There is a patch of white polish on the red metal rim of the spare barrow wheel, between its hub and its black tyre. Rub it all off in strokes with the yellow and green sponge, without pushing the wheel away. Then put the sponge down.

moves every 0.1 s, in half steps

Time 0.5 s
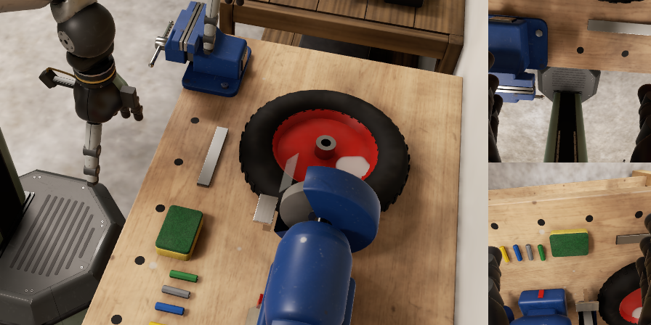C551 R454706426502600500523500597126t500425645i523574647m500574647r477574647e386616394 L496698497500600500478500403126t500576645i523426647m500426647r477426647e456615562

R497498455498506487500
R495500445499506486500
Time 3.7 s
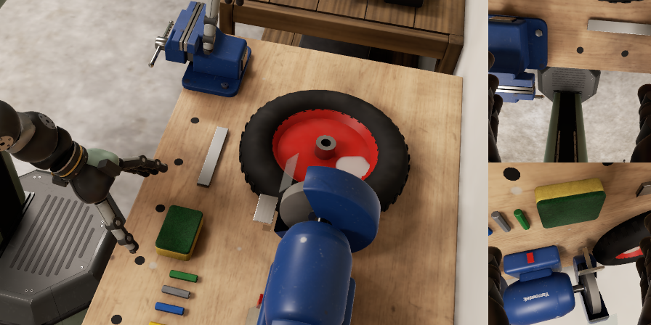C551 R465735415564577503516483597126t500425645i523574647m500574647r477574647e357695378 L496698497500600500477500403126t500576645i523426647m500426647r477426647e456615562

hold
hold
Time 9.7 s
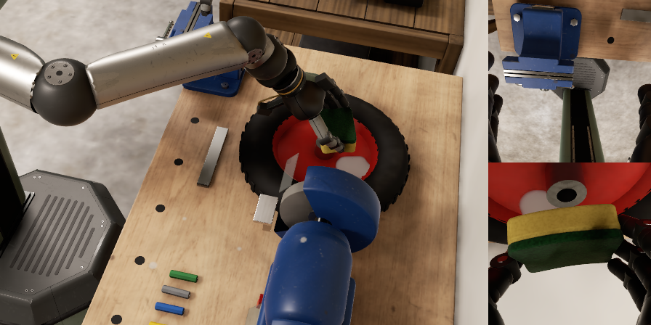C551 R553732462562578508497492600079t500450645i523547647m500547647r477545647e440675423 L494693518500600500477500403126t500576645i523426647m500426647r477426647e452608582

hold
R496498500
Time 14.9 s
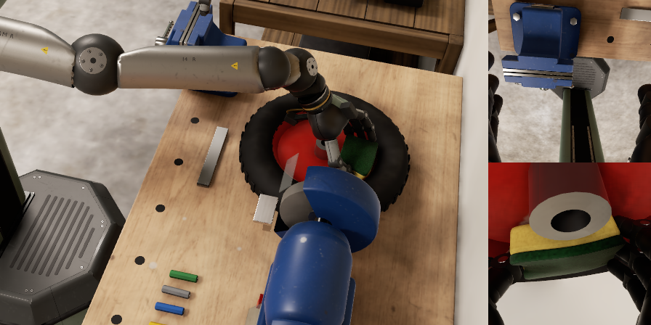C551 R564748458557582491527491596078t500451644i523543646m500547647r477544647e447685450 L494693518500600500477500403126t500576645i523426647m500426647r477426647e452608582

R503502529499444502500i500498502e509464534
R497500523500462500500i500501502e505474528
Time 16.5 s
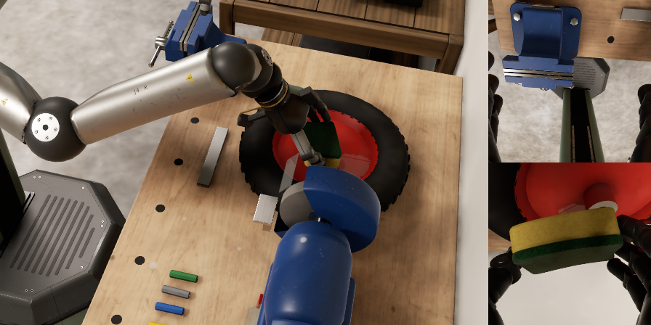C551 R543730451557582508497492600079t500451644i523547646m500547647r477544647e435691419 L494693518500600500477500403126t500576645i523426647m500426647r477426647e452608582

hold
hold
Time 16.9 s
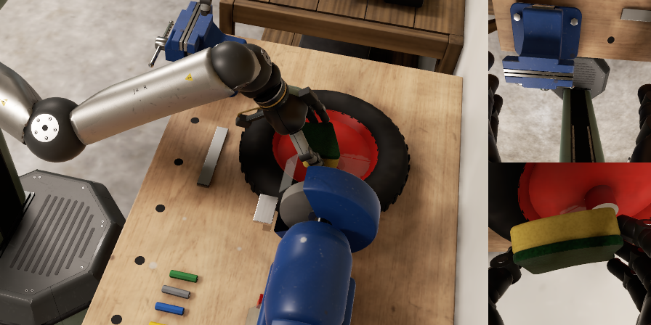C551 R542730450556582508497492600079t500451644i523547646m500547647r477544647e435690419 L494693518500600500477500403126t500576645i523426647m500426647r477426647e452608582

hold
hold
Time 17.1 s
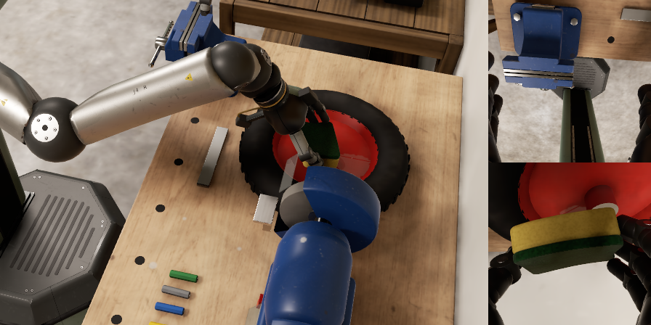C551 R542730450556582508497492600079t500451644i523547646m500547647r477544647e435690419 L494693518500600500477500403126t500576645i523426647m500426647r477426647e452608582

R479496500500502500500
R460496499500504500500
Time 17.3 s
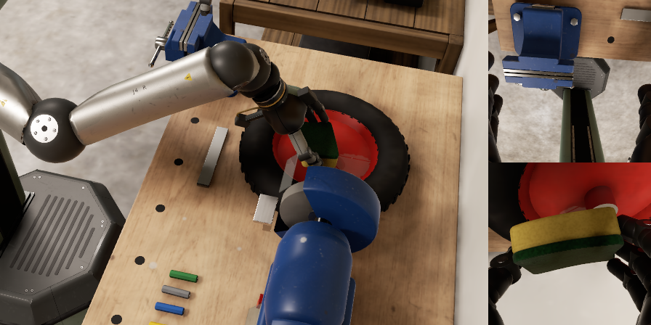C551 R540730450556582508498492600079t500451644i523547646m500547647r477544647e434691418 L494693518500600500477500403126t500576645i523426647m500426647r477426647e452608582

R440498493500506500500e474512463
R427498488500508500500e467498448
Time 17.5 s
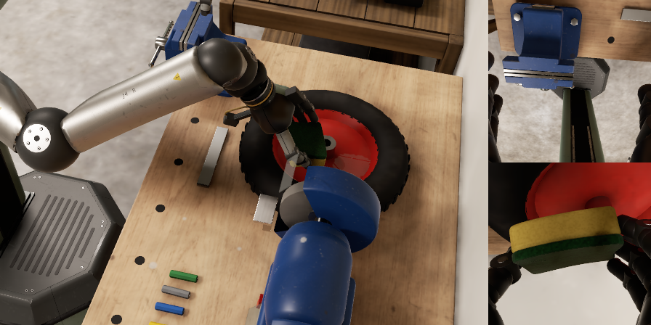C551 R534730450557582507500492600079t500451644i523547646m500547647r477544647e431693414 L494693519500600500477500403126t500576645i523426647m500426647r477426647e452609582

R417500478502510501500e458482434
R407500466501510503500e449470425
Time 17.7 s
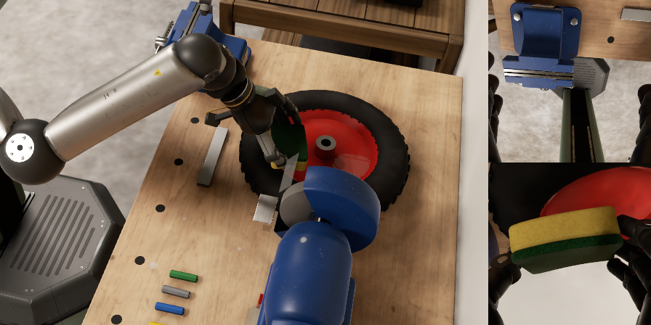C551 R526730448557582505504492600079t500451644i523547646m500547647r477544647e426691407 L494693518500600500477500403126t500576645i523426647m500426647r477426647e452608582

R408500451501510503500e441460423
R414500440501512503500e437452428
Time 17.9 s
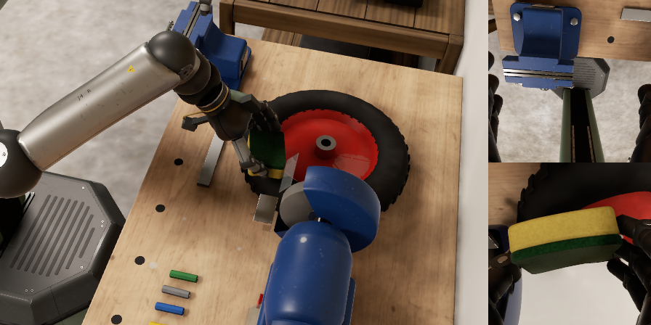C551 R516730443557582502508492599079t500451644i523547646m500547647r477544647e420687398 L494693518500600500477500403126t500576645i523426647m500426647r477426647e452609582

R421502431501512503500e430448431
R426508426501512503500e427448438
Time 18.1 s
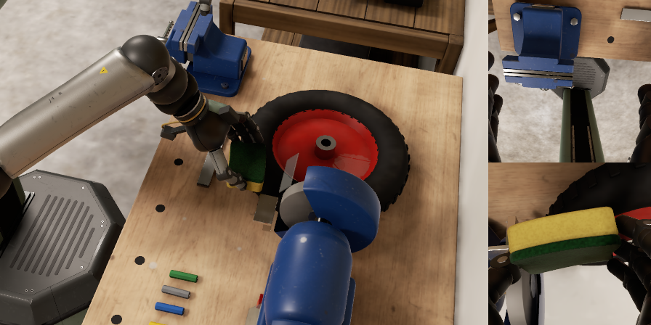C551 R507730435557583500513492599079t500451644i523547646m500547647r477544647e411682390 L494693518500600500477500403126t500576645i523426647m500426647r477426647e452608582

R429520430501510503500e424470448
R429536437501510503500e423496457
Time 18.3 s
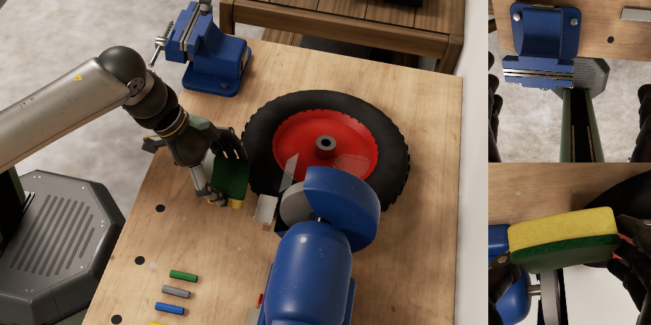C551 R501731429556583498516492598079t500451644i523547646m500547647r477544647e402678384 L494693518500600500477500403126t500576645i523426647m500426647r477426647e452608582

R434552453501510503500e435510470
R441558466499508502500
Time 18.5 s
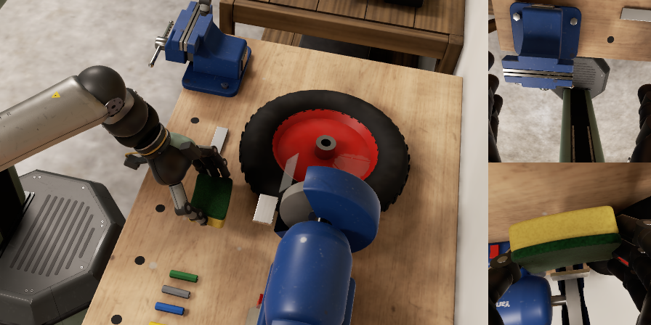C551 R491738422555583496521492597079t500451644i523547646m500547647r477544647e394679380 L494693518500600500477500403126t500576645i523426647m500426647r477426647e452609582

R452558479500506500500
R460556485500502500500
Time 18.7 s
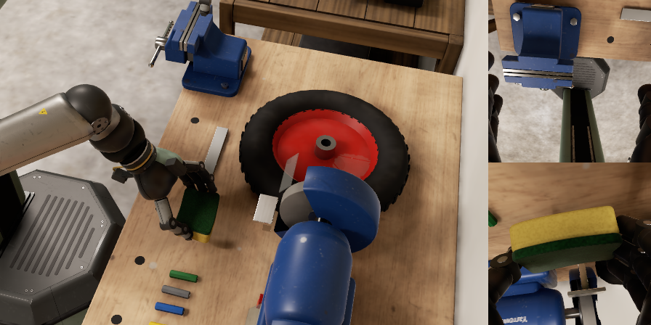C551 R487743419555583494523492597079t500451644i523547646m500547647r477544647e389681378 L494693518500600500477500403126t500576645i523426647m500426647r477426647e452609582

R469546490
R472538494
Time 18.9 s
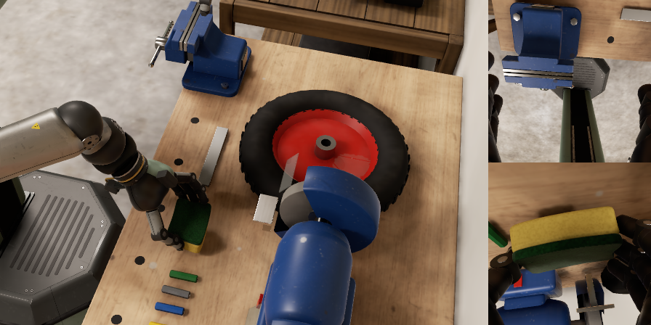C551 R483751418555584494523492597079t500451644i523547646m500547647r477544647e384682377 L494693518500600500477500403126t500576645i523426647m500426647r477426647e452609582

R479528498
R486520497
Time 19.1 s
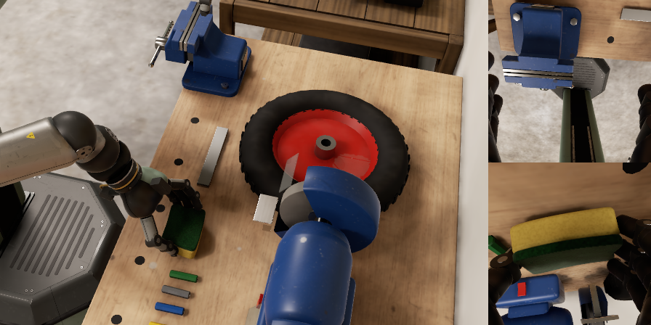C551 R480754417555583494523492597079t500451644i523547646m500547647r477544647e382683377 L494693518500600500477500403126t500576645i523426647m500426647r477426647e452609582

R493510501
hold
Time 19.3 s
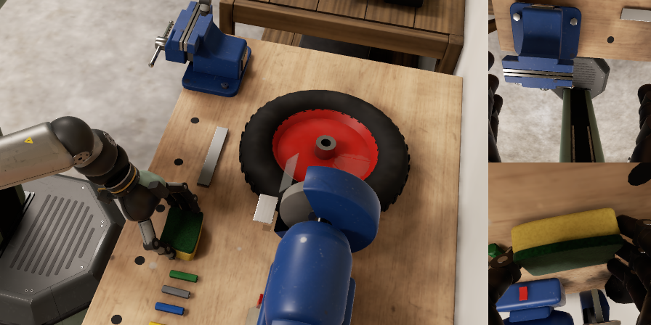C551 R480756417555583494523492597079t500451644i523547646m500547647r477544647e381683377 L494693518500600500477500403126t500576645i523426647m500426647r477426647e452609582

hold
Rt500500501i500501500m500501500r500504500
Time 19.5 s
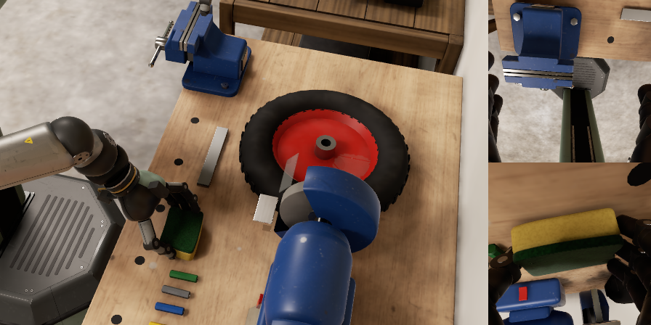C551 R480756417555583494523492597079t500451644i523547646m500547647r477544647e381683377 L494693518500600500477500403126t500576645i523426647m500426647r477426647e452609582

R497494501t500496501i500505500m500505500r500509500
R497480501t500491500i500510500m500509500r500514499
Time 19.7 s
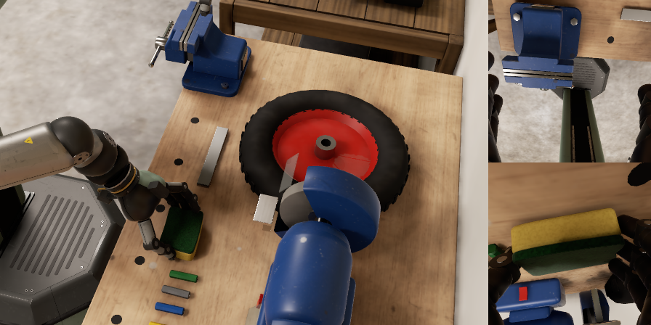C551 R479755417555583494523492597083t500449645i523549646m500550647r477547647e381683377 L494693518500600500477500403126t500576645i523426647m500426647r477426647e452609582

R499464502t500488500i500513500m500513500r500512500
R503446504t500484499i500515499m500515499r500511500
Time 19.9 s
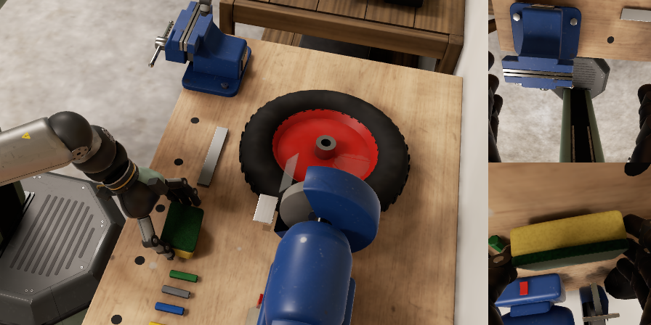C551 R479752417555583494523492597095t500443645i523556647m500556647r477556646e381682376 L494693518500600500477500403126t500576645i523426647m500426647r477426647e452609582

R502438505t500489499i500508499m500509499r500507500
R505430507t500495500i500503500m500503500
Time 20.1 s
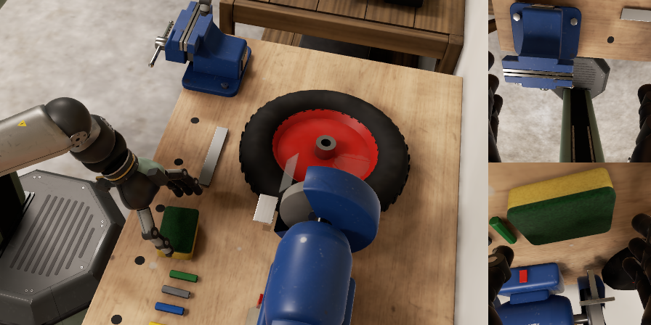C551 R480745417555583494523492597112t500435645i523564646m500564646r477561647e382680376 L494693518500600500477500403126t500576645i523426647m500426647r477426647e452609582

R509432509m500499500
R512440511t500501501i500499501
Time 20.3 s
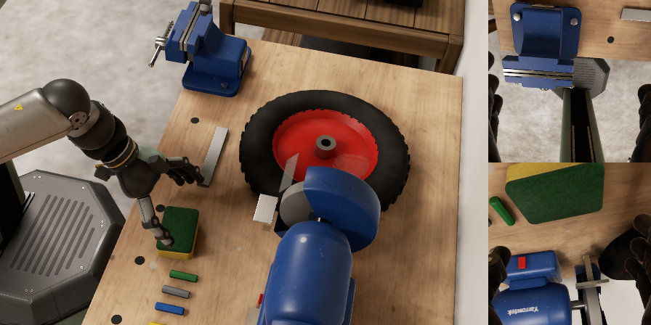C551 R481738418555583494523492597112t500434645i523564646m500564646r477562647e384678377 L494693518500600500477500403126t500576645i523426647m500426647r477426647e452609582

R512448511t500501500
R510458510t500501500i500499500m500499500
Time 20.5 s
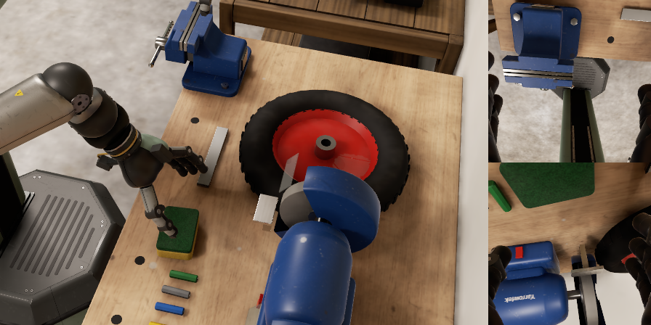C551 R482732419555583494523492597111t500435645i523563647m500563646r477563647e387676377 L494693518500600500477500403126t500576645i523426647m500426647r477426647e452609582

R509468509e519478503
R504482505e513480505
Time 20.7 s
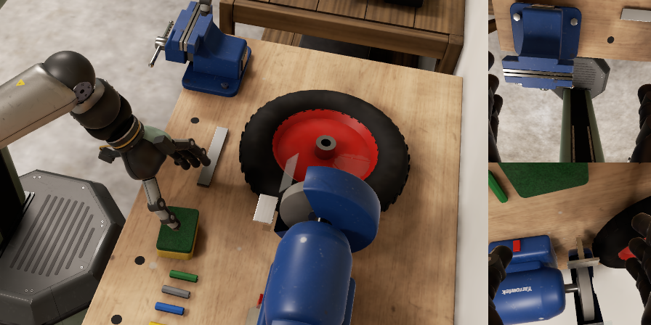C551 R484729419555583495523492597110t500435645i523563647m500563646r477563647e389674378 L494693518500600500477500403126t500576645i523426647m500426647r477426647e452608582

R499494502
hold
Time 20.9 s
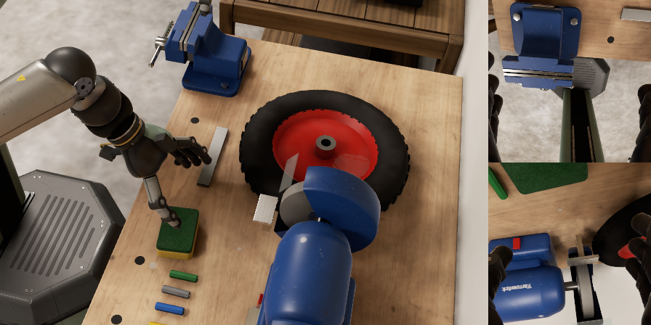C551 R484728419555584494523492597110t500435645i523563647m500563646r477563647e389673378 L494693518500600500477500403126t500576645i523426647m500426647r477426647e452609582

hold
hold
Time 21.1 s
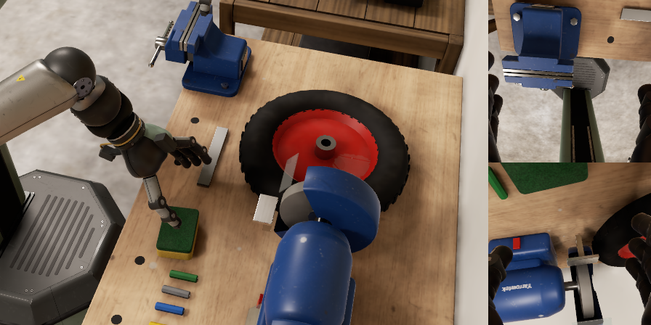C551 R484728419555584494523492597110t500436645i523563647m500563646r477563647e389673378 L494693518500600500477500403126t500576645i523426647m500426647r477426647e452609582

R498498504
hold
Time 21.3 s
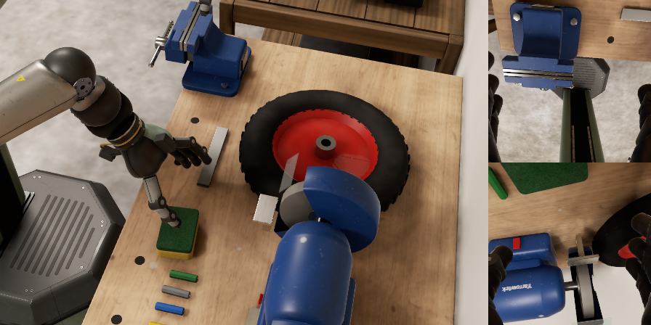C551 R484728419555584494523492597110t500436645i523563647m500563646r477563647e389673378 L494693518500600500477500403126t500576645i523426647m500426647r477426647e452609582

hold
hold
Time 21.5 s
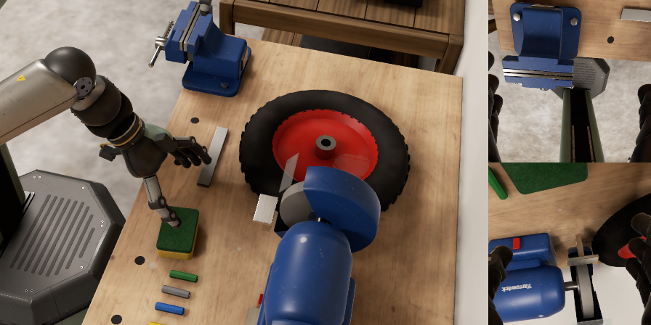C551 R484728420555584494523492597110t500436645i523563647m500563646r477563647e389673378 L494693518500600500477500403126t500576645i523426647m500426647r477426647e452609582

hold
hold
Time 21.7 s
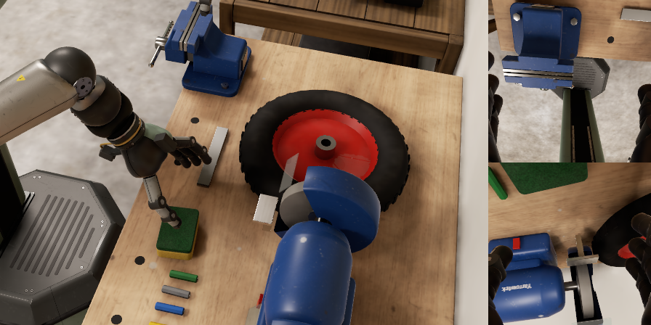C551 R484728420555584494523492597110t500436645i523563647m500563646r477563647e389673378 L494693518500600500477500403126t500576645i523426647m500426647r477426647e452609582

hold
hold
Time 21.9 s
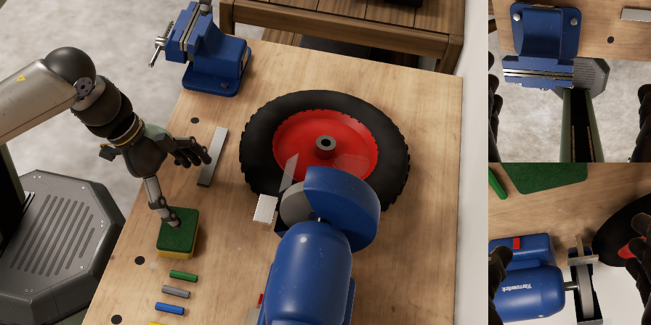C551 R484728420555584494523492597110t500436645i523563647m500563646r477563647e389673378 L494693518500600500477500403126t500576645i523426647m500426647r477426647e452609582

hold
hold
